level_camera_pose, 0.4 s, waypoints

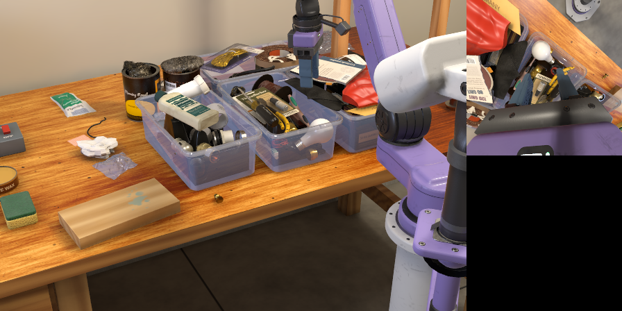R 169 661 1505, 6 100 -2, -33 0 -94, 49. Camera 876, -1 50 86, 100 2 0
R542665626506600498467500406049

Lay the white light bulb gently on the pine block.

R543668626506600498466500406067
